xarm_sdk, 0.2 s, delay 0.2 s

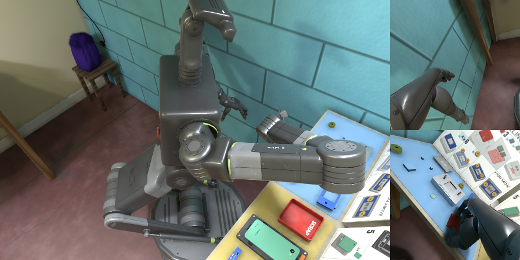R 379 -132 801, 2 -1 -100, 88 -48 2, 19, tips 17 23 107, 17 69 108, 6 44 69, -10 40 62, -21 39 56. L 238 324 610, 0 0 -100, -100 0 0, 96, tips 15 12 123, 21 -106 124, 4 -106 125, -13 -107 122, -28 -104 102. Base. Camera 51 -672 1688, -1 66 -75, 99 -8 -9
right.set_servo_cartesian([379.4, -132.4, 800.8, 178.9, 0.1, 61.2])
right.set_gripper_position(164)
right.move_thumb(17.0, 22.9, 106.9)
right.move_index(17.0, 69.2, 107.8)
right.move_middle(6.1, 43.7, 69.2)
right.move_ring(-9.8, 39.8, 61.6)
right.move_little(-20.7, 39.4, 55.6)
left.set_servo_cartesian([237.8, 324.4, 610.4, 179.9, -0.1, -89.9])
left.set_gripper_position(850)
left.move_thumb(15.0, 12.0, 123.1)
left.move_index(21.1, -105.7, 124.2)
left.move_middle(4.0, -106.2, 125.3)
left.move_ring(-12.6, -106.9, 121.6)
left.move_little(-28.2, -104.4, 102.2)
base.move(0.0, 0.0, 0.0)

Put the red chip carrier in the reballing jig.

right.set_servo_cartesian([379.6, -132.6, 804.2, 178.9, 0.1, 61.1])
right.set_gripper_position(32)
right.move_thumb(16.7, 25.7, 105.3)
right.move_index(17.9, 63.7, 105.9)
right.move_middle(6.1, 43.7, 64.9)
right.move_ring(-9.8, 39.8, 59.1)
right.move_little(-21.2, 40.5, 52.7)
base.move(-0.1, 0.0, 0.0)
